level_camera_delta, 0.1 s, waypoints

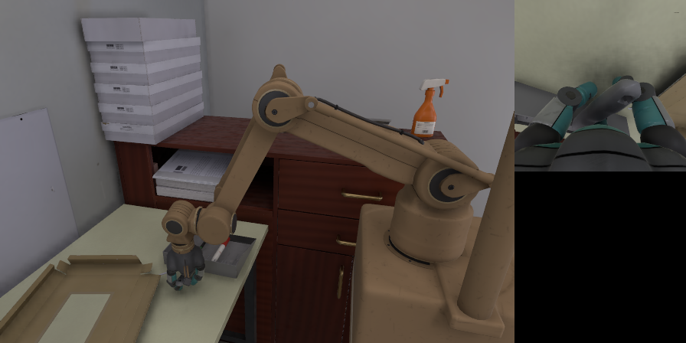R -204 670 778, -1 99 13, -96 -5 26, 30, tips 0 -16 120, 26 15 123, -26 15 123. Camera 699, 0 40 92, 100 0 0

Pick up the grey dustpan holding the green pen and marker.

R500500500500500500480t500528480i489494498m510494498
